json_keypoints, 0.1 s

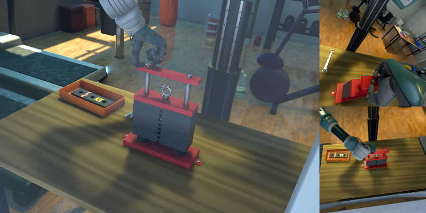R 479 -113 1075, 0 1 -100, -85 53 0, 11, tips 17 29 106, 17 67 108, 7 43 69, -10 41 60, -22 40 54. Base. Camera 1184 241 1395, -80 -35 -49, -44 90 7
{"arm": {"points": [478.4, -114.2, 1195.2, 492.0, -121.5, 1075.2, 465.8, -104.9, 1075.2], "thumb": [17.0, 28.8, 106.5], "index": [17.2, 67.1, 108.0], "middle": [6.6, 42.6, 69.3], "ring": [-9.9, 41.3, 60.0], "little": [-21.7, 40.1, 54.5]}, "base": [0.0, 0.0, 0.000]}

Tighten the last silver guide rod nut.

{"arm": {"points": [477.3, -112.8, 1195.7, 492.6, -113.4, 1075.7, 462.0, -111.9, 1075.7], "thumb": [16.9, 28.8, 106.5], "index": [17.2, 65.4, 108.0], "middle": [6.6, 43.3, 72.7], "ring": [-10.0, 40.4, 63.7], "little": [-21.7, 40.1, 57.5]}, "base": [0.1, 0.1, 0.000]}
